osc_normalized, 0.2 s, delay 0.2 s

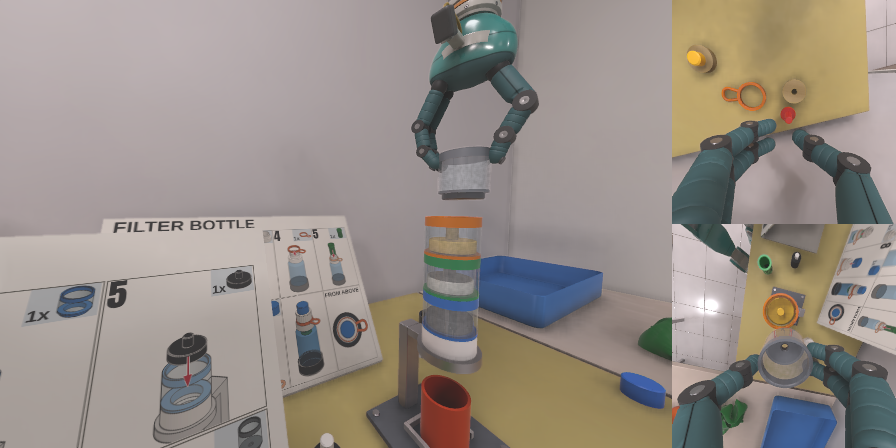R 454 -207 347, 0 0 -100, 80 60 0, 47, tips 0 -32 145, 12 32 146, -12 32 146. L 477 605 118, 1 0 -100, -5 100 0, 17, tips 0 18 146, 12 -17 147, -12 -17 147. Base. Camera 196 -12 280, 99 -13 -7, -13 -99 0

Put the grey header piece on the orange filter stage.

[0.000, 0.000, 0.000, 0.000, 0.000, 0.000, 0.48, 0.000, 0.000, 0.000, 0.000, 0.000, 0.000, 0.000, 0.000, 0.000, 0.002, 0.010, -0.036, 0.000, -0.003, 0.008, 0.73, 0.000, 0.000, 0.000, 0.000, 0.000, 0.000, 0.000, 0.000, 0.000, 0.000, 0.000, 0.000]
